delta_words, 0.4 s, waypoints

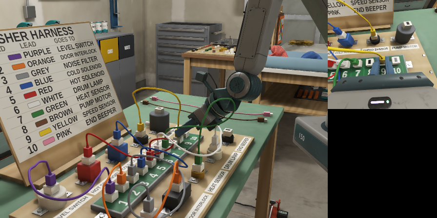R 51 357 924, -67 66 34, 45 -1 89, 15. Base. Camera 417, 0 30 95, 100 0 0

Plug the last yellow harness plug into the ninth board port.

R down 2 tipright 1 open 15 B500500500
